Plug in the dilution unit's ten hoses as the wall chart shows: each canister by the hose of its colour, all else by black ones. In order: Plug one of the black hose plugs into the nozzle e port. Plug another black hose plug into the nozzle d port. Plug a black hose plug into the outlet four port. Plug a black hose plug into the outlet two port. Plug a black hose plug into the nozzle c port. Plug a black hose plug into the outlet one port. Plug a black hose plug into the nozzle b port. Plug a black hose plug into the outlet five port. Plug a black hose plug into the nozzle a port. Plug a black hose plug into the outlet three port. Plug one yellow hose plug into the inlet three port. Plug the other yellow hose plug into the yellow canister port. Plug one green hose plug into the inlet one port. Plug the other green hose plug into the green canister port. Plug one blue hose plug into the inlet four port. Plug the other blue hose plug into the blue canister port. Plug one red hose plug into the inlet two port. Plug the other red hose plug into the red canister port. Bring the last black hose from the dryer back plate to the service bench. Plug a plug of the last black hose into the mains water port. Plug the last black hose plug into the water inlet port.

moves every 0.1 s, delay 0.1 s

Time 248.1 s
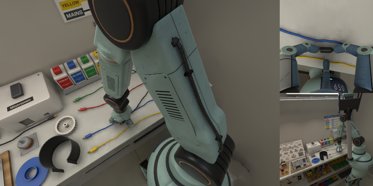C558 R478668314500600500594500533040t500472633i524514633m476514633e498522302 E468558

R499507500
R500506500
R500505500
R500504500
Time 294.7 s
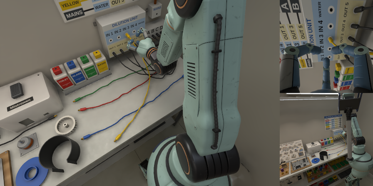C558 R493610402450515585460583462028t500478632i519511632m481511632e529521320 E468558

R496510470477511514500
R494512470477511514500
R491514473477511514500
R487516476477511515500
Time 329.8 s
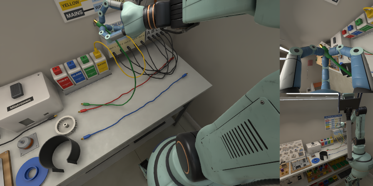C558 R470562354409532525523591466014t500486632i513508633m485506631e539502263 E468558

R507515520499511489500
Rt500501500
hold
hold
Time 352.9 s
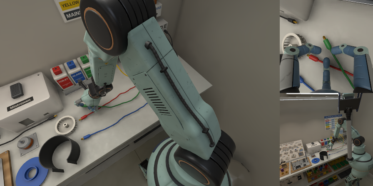C558 R427663335445583504579551533027t500478632i518511633m482511632e491532310 E468558

R509500507491522505500
R509500507490521505500
R509500508490521505500
R508500507492520505500
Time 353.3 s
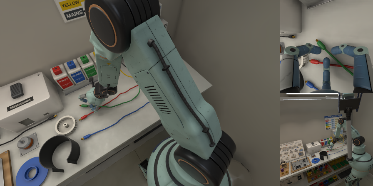C558 R431663338441580510580560497027t500478632i518511633m482511632e493532312 E468558

R504500505495512503500
hold
hold
hold
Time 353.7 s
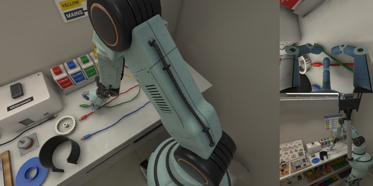C558 R432663340440579514576562481027t500478632i518511633m482511632e493532313 E468558

R500500499500492500500
R499501497500484499500
R497502493500486499500
R496502489500492500500
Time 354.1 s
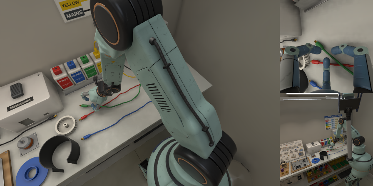C558 R431663338439579505579561494027t500478632i518511633m482511632e494533314 E468558

R497501491500496500500
hold
hold
hold
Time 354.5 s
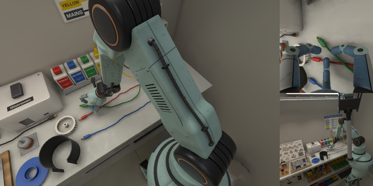C558 R431663336439579503579561497027t500478632i518511633m482511632e493533314 E468558

R491502499500501500500
R482504499500503501500
R481505500500503501500
R483505500500503500500
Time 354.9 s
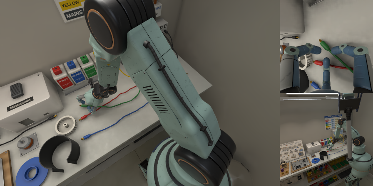C558 R426665336438579504579562495027t500478632i518511633m482511632e491534314 E468558

R488507500
R492508500
R496508500
R498508500
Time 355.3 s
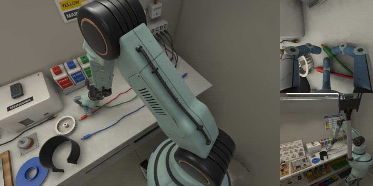C558 R421668336439579505579561493027t500478632i518511633m482511632e487538314 E468558

R500507500
R500506500
R500505500
Ri501501501
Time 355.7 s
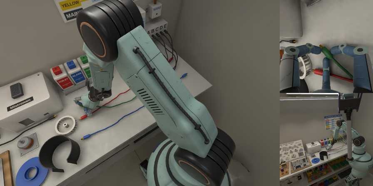C558 R421670336439579505579561493026t500478632i518510632m482510632e485540314 E468558

hold
Ri501502501m500502501
Rt500505500i496500501m504500501
Ri496499501m504499501
Rt500505500
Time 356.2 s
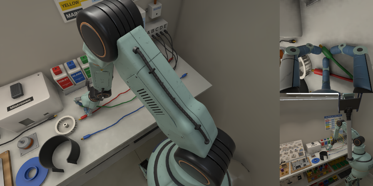C558 R421670336439579505579561493023t500480632i518508632m483509632e485540314 E468558

Rt500504500i495499500m505499500
Rt500499500i495499500m505499500
Rt500499500i498501500m501501500
Rt500503499i495499497m505499497
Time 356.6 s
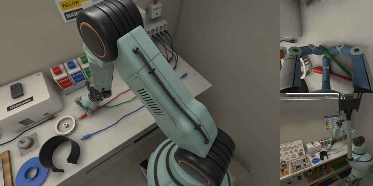C558 R421670336439579505579561493016t500483632i514506633m486506633e485540314 E468558

Rt500505498i494498496m506498496
Ri493498496m507498496
R500503500t500503498i495499497m505499497
hold
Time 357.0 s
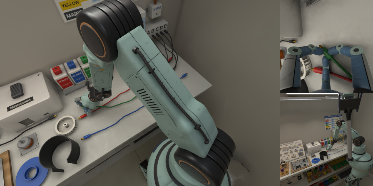C558 R421670336439579505578562493015t500484632i514506632m486506632e485540314 E468558

Rt500503499i494499497m506498497
R500502500t500503499i493498497m507498497
R500500500
R500497500t500504498i492497495m508497495
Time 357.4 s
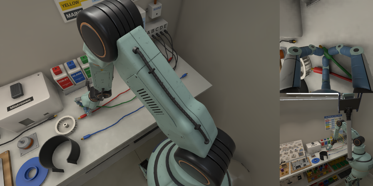C558 R421670336439579505578562493014t500485631i514506632m486506632e486540314 E468558

R500494500t500504498i491497494m509497494
R500491500t500504499i490496494m510496494
R500488500i489496493m511496493
R500486500t500504499
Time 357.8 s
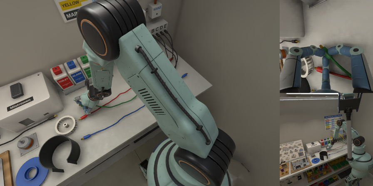C558 R421667336439579505579562493012t500488630i514505632m486506632e487538313 E468558

R500483500
R500482500
R500489500
R500497500
